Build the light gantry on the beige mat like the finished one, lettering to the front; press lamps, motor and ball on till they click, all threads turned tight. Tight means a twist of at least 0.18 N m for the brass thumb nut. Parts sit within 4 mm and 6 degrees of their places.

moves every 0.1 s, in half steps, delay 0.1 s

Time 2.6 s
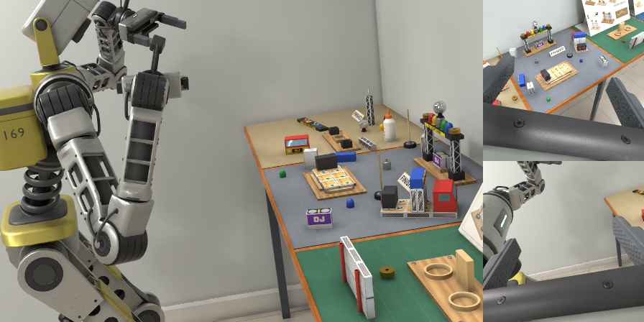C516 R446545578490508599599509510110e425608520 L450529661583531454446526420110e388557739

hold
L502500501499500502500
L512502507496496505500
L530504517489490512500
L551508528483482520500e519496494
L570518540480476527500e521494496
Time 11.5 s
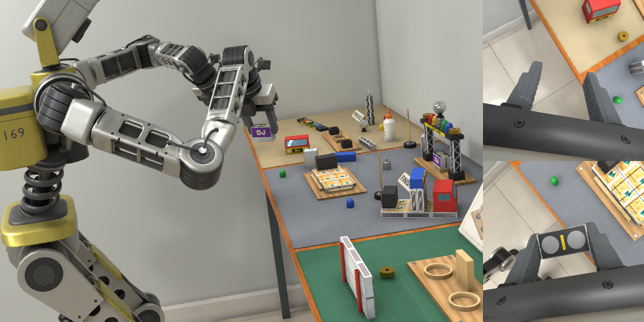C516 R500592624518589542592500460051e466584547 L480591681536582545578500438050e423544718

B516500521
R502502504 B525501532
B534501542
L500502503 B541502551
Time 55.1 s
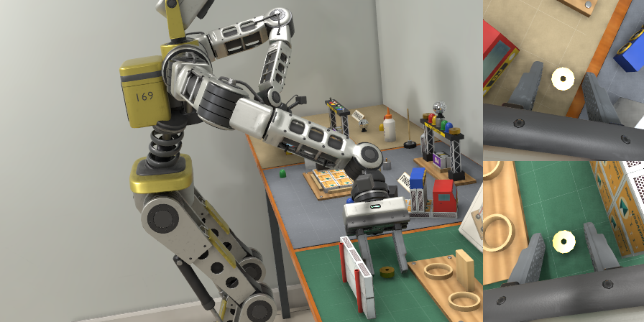C516 R544630495500573432400500500047e482556544 L533631687549586516531500405048e523538731

hold
hold
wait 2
L500486500500500500497
L502470501
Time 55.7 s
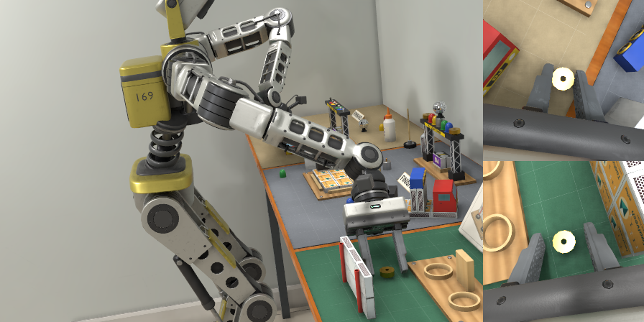C516 R544630495500573432400500500047e482556544 L533631687549586516531500405025e523538731

L504448511500498500500e489456522
L509430522500494500500e482444537
L515424541500490500500e474440555
L524426558500488500500e466446572
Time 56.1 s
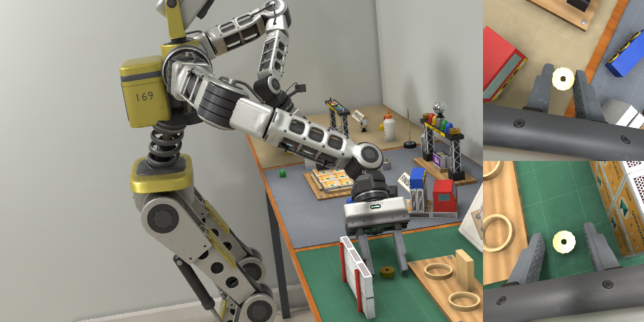C516 R544630495500573432400500500047e482556544 L534622688549586517532500405025e521530736

L530434570500488500500e459452582
L533440577500488500500e453460583
L533446582502488501500e450468580
L535452584502486501500e448478576
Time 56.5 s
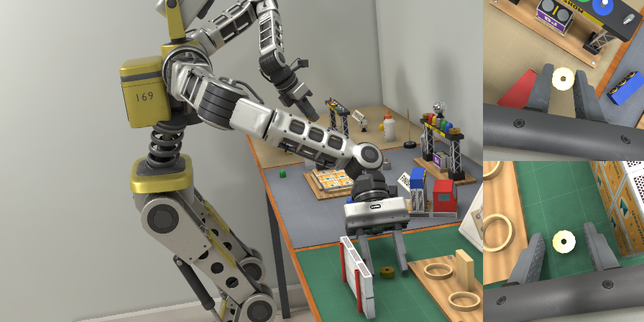C516 R544630495500573432400500500047e482556544 L540605703547586521541500409025e512519753

L535456586500486500500e447486568
L535460586501488498500
L535466581501488498500
L529476574500488500500e465524554
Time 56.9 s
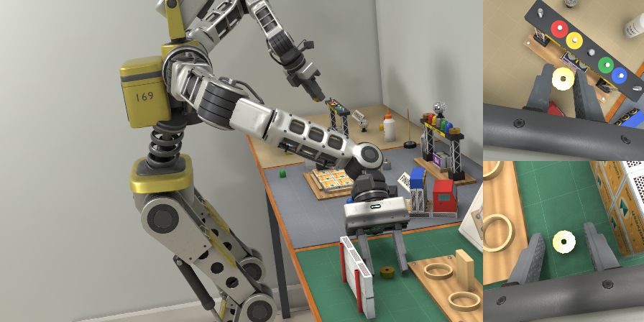C516 R544630495500573432400500500047e482556544 L548595722545586525550500413025e501516768

L522490554500490500500e479530542
L512504534500492500500e492518517
L506506515e500504500
L502502504503498500500e503502500
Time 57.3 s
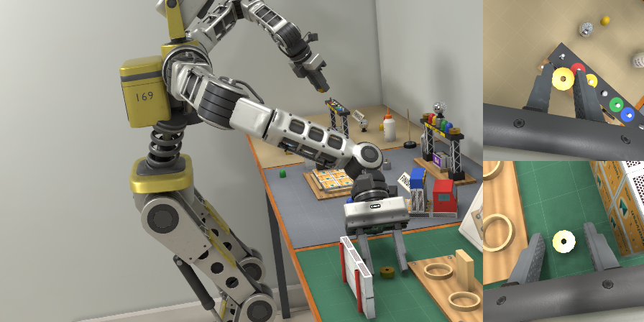C516 R544630496500573432400500500047e482556544 L552593734542586528556500417025e495520777

Le503502500
hold
L503500500
L511500506
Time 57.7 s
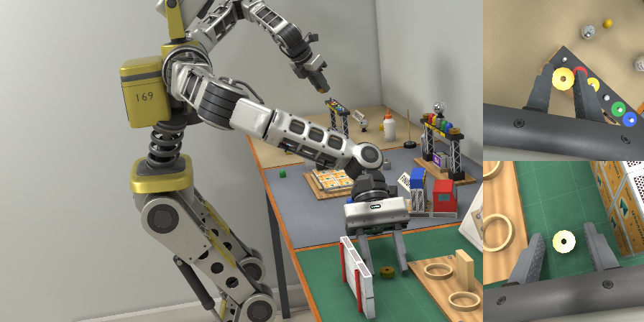C516 R544630495500573432400500500047e482556544 L553593735542586530557501418025e496521777

L519504512
L524510518
L527518518
L517524510e507530510
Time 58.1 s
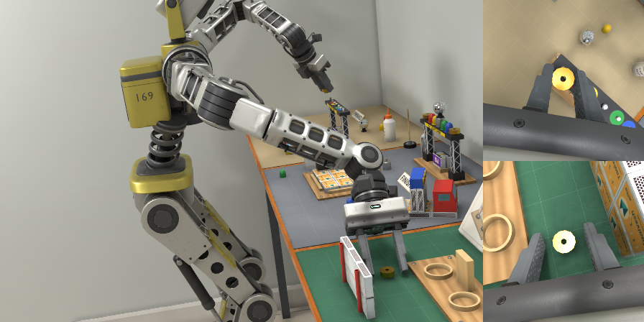C516 R544630495500573432400500500047e482556544 L556594737542586530557501418025e496522777

L506524505
L499522502498500499500
L498518499
L500512500
